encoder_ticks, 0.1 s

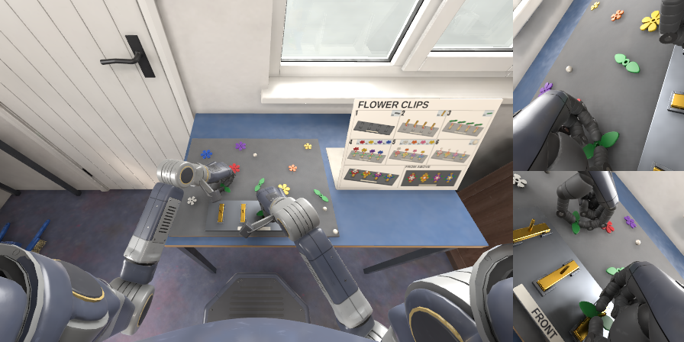R joints -12 -8 -23 119 -11 -76 12, 351 -28 27, 0 0 -100, 93 36 0, 1, tips 18 34 106, 18 56 109, 7 44 67, -10 42 59, -21 40 54. L joints 56 15 -69 102 30 -73 -24, 451 111 5, 0 0 -100, -76 65 0, 1, tips 18 -34 107, 19 -56 109, 6 -43 74, -10 -40 66, -21 -39 60. Torso joints 539. Base. Head 0 56. Camera 103 0 628, 56 0 -83, 0 -100 0
1915,1954,1785,3407,1920,1188,2182,1,18,34,106,18,56,109,7,44,67,-10,42,59,-21,40,54,2689,2224,1262,3206,2390,1218,1773,1,18,-34,107,19,-56,109,6,-43,74,-10,-40,66,-21,-39,60,539,0,0,2048,2048,2686

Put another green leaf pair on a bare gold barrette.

1915,1950,1786,3399,1919,1202,2183,0,18,36,105,19,53,107,7,44,67,-10,42,59,-21,41,53,2690,2223,1262,3205,2390,1218,1772,0,18,-38,104,20,-52,105,6,-43,71,-10,-40,63,-20,-39,57,539,0,0,2048,2050,2685
